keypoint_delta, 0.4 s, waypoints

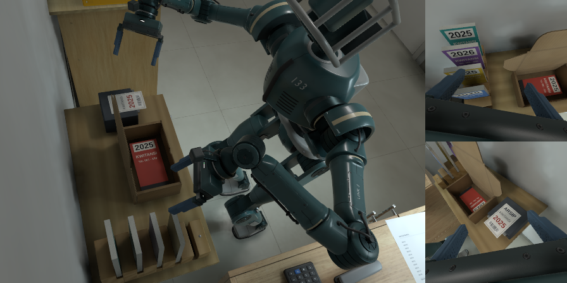R -111 813 806, -17 65 -74, -97 0 22, 110. L 38 769 352, -68 72 -12, -1 16 99, 110. Base. Camera 1036, 14 84 53, 99 -16 0

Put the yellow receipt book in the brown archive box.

R500500500 L510523451448457473511487478 B500500500
